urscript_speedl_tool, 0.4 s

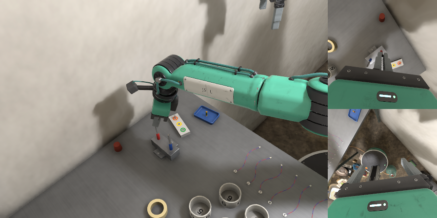R 269 519 838, 0 100 0, -7 0 100, 110. L -102 696 590, -30 95 3, 9 -1 100, 6. Camera 818, -8 73 67, 99 11 0

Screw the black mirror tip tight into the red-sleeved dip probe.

speedl(in_tool([0.000, -0.001, 0.000, 0.00, 0.00, 0.00]), a=5) # right
rq_move(0) # right
speedl(in_tool([0.003, -0.008, 0.001, -0.56, 0.01, 1.85]), a=5) # left
rq_move(254) # left
